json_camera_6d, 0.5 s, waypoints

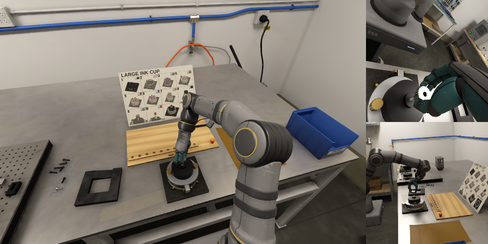R 0 139 653, 0 76 65, -45 58 -68, 22, tips 13 23 104, 20 57 105, 5 58 105. Base. Camera 660, 0 -76 -65
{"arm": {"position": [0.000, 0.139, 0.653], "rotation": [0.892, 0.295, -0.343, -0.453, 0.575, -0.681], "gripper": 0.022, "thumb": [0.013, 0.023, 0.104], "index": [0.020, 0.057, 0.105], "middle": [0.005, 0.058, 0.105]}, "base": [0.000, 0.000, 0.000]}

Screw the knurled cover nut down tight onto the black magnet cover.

{"arm": {"position": [-0.001, 0.146, 0.659], "rotation": [0.892, 0.296, -0.342, -0.452, 0.576, -0.681], "gripper": 0.007, "thumb": [0.015, 0.044, 0.096], "index": [0.018, 0.046, 0.102], "middle": [0.005, 0.048, 0.101]}, "base": [0.000, 0.000, 0.000]}
